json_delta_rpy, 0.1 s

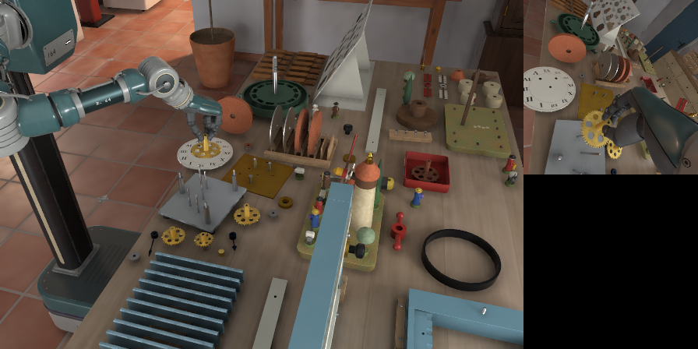R 560 -105 995, 0 -1 -100, 62 79 -1, 5, tips 15 35 124, 25 55 126, 7 55 125, -10 42 56, -22 41 51. Base. Camera 952 -995 1622, -21 76 -62, 97 25 -2

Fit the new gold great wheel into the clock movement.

{"arm": {"position": {"x": -0.5, "y": -2.8, "z": -10.7}, "rotation": {"roll": 0.0, "pitch": 0.1, "yaw": 0.2}, "grip": 0.00}}
